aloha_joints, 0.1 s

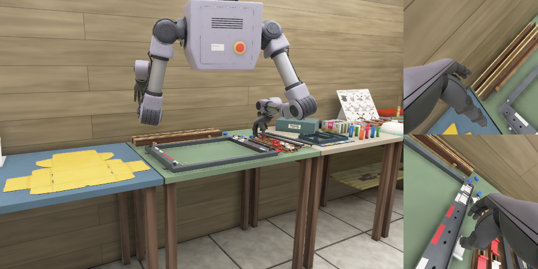R joints -27 21 119 17 -53 1, 337 -334 69, 0 -1 -100, 99 15 0, 54, tips 15 13 124, 24 81 126, 5 82 126, -11 40 66, -27 38 59. L joints 1 11 133 9 -96 8, 430 300 256, 0 0 -100, -100 0 0, 96, tips 15 12 123, 26 -105 124, 5 -106 125, -16 -106 122, -40 -102 103. Torso joints 731. Base. Camera -1239 349 462, 95 -21 -22, -21 -98 0
[0.016, 0.198, 2.324, 0.163, -1.683, 0.137, 1.00, 0.015, 0.012, 0.123, 0.026, -0.105, 0.124, 0.005, -0.106, 0.125, -0.016, -0.106, 0.122, -0.040, -0.102, 0.103, -0.478, 0.360, 2.071, 0.297, -0.919, 0.023, 0.56, 0.015, 0.013, 0.124, 0.024, 0.081, 0.126, 0.005, 0.082, 0.126, -0.011, 0.040, 0.066, -0.027, 0.038, 0.059, 0.731, 0.000, 0.000, 0.000]

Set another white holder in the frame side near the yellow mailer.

[0.016, 0.199, 2.322, 0.161, -1.681, 0.136, 1.00, 0.015, 0.012, 0.123, 0.026, -0.105, 0.124, 0.005, -0.106, 0.125, -0.016, -0.106, 0.122, -0.040, -0.102, 0.103, -0.595, 0.438, 2.067, 0.270, -0.760, 0.143, 0.56, 0.015, 0.012, 0.124, 0.024, 0.081, 0.126, 0.005, 0.081, 0.125, -0.012, 0.040, 0.065, -0.027, 0.037, 0.059, 0.731, 0.000, 0.000, 0.000]
